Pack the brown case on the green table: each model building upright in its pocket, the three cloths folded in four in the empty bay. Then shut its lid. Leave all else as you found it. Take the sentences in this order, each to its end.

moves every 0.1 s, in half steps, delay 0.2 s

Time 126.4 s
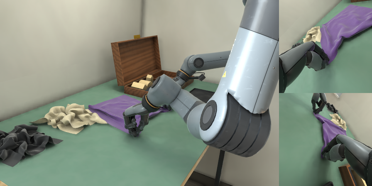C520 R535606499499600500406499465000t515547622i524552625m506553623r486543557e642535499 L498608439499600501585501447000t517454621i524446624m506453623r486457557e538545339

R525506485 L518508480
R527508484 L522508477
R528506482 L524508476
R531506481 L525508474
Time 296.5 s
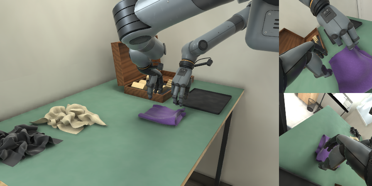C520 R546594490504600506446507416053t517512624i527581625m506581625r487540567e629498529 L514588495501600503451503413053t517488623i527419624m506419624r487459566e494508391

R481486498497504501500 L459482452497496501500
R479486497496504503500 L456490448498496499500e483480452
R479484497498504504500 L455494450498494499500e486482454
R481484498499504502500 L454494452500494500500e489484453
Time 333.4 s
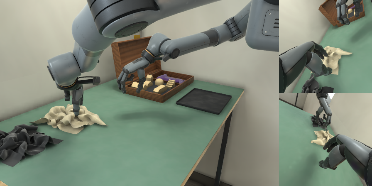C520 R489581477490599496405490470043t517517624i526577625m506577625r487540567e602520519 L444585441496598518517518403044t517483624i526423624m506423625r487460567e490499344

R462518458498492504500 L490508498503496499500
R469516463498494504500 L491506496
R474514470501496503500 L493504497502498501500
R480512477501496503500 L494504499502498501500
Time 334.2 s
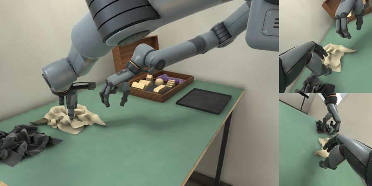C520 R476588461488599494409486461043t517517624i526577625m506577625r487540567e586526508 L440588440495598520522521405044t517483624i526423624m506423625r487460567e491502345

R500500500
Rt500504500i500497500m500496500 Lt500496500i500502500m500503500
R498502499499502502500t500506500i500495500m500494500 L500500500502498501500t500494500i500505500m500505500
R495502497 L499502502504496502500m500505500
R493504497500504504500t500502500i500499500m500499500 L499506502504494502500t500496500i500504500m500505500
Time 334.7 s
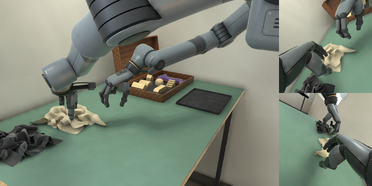C520 R476588461487599494409486461042t517517624i526576625m506576625r487540567e585526508 L440588440495598520522520405043t517483624i526423624m506423625r487460567e491502345

R489504495498506508500t500507499i500497500m500497499r500500499 L499508502504490502500t500497499i500501500m500502499
R487508494498508510500t500501500m500499500r500500501 L496510500505488504500t500491498i500504499m500504498r500500498
R486508493498510510500t500504499m500497499r500500499 L500510504507488503500t500499500i500501500m500501500r500500499
R485508491498510510500t500498500m500501500r500500501 L506510511508490502500t500495499i500503500m500503500r500500499
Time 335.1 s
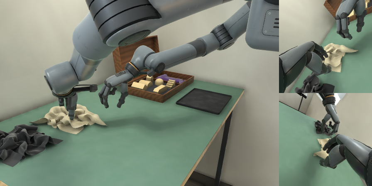C520 R474589461484598494408483464032t517523624i526572625m506571625r487540566e586529505 L439589440493597522526523406032t517477624i526428624m506429625r487460567e491502344

R484508492498510510500 L503510508507488503500t500504501i500500501m500499501r500500501
R484510492498508510500m500501500 L497508505507486503500
R484510492499508511500 L496510503507486503500
R484508492499510511500 L496508505508488506500
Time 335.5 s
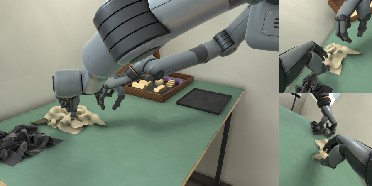C520 R470591459477597493407475472029t517524623i526570625m506570624r487540567e587534499 L440591442490596526533528410025t517472623i526431624m506432624r487460566e496511342

R484508492498510510500 L498510504508488506500
R485508491497510512500 L498510504507488503500
R485508491497510512500 L498512504507486503500
R484510492498508510500 L499510506507486503500
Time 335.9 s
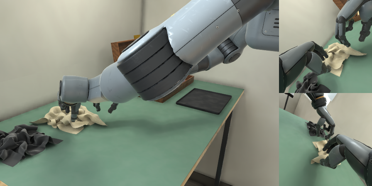C520 R466593458469595493408468479030t517523623i526570625m506570624r487540567e588540491 L439593443484594530540534415030t517476624i526430625m506430624r487460566e505523341

R484512492498508510500 L500512504507488503500
R486518493499506506500 L498518504505490503500
R489526495500504504500 L498526504504494502500
R490526498 L497530505
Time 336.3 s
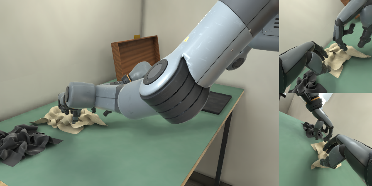C520 R462595456461592494409461486030t517523623i526570625m506570624r487540567e588544481 L439595444480592533548539421030t517476624i526430625m506430624r487460566e514534344

R493528497 L497528505
R495520497 L500520504
R496514498 L501514503
L500508500
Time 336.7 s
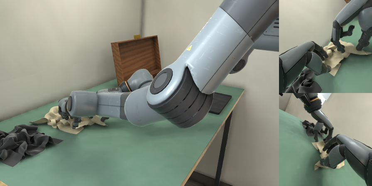C520 R460600455460591494410459488030t517523623i526570625m506570624r487540567e586545474 L438602445478591534549541423030t517476624i526430625m506430624r487460566e516537348

R500502500
hold
hold
hold
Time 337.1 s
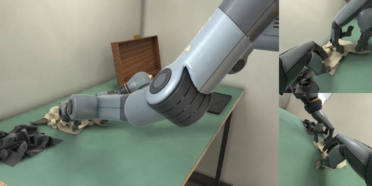C520 R459602455460591494410459488030t517523623i526570625m506570624r487540567e585545472 L438603445478591534549541423030t517476624i526430625m506430624r487460566e516537349

hold
R500500500
R500502500 L502502501
R498502499
R498502499 L499502502
R498502499
R500504500
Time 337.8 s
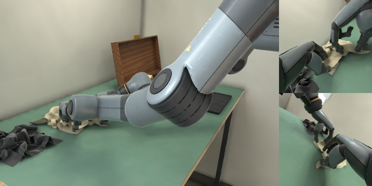C520 R459603455460591494410459488030t517523623i526570625m506570624r487540567e585545472 L438604445478591534549541423030t517476624i526430625m506430624r487460566e516537349

R499504502 L500502500
R499504502
L499502502
hold
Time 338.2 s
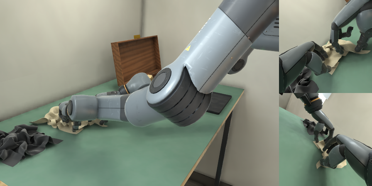C520 R459603455460591494410459488030t517524623i526570625m506570624r487540567e584544471 L438604445478591534549541423030t517476624i526430625m506430624r487460566e516537350

L499502502
L499502502
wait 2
L498502499
R503504504t499499501 Lt499500500
R506504507 L501504498
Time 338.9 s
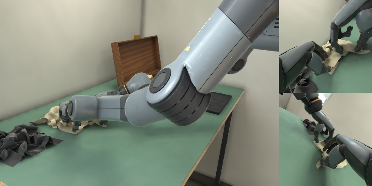C520 R459603455460591494410459488030t517524623i526570625m506570624r487540567e584544471 L438605445478591534549541423030t517476624i526430625m506430624r487460566e516537350

R510506511 L504504495t499501500
R515508516 L507504494
R519508520 L510504494
R522510524t498495500 L512506493
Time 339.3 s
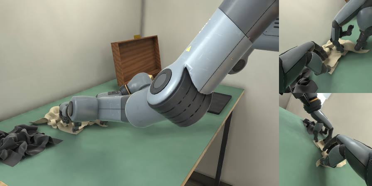C520 R460603456459591494410459488027t517526624i526570625m506570624r487540567e585545472 L438605445478591534549541423028t517475623i526430625m506430624r487460566e516537350

R522512524t498494500 L512508493t500504501
R522512524t498492500 L511508492t500505501
R523512522t498490501 L511508492t500507501
R525514523t498489501 L511508492
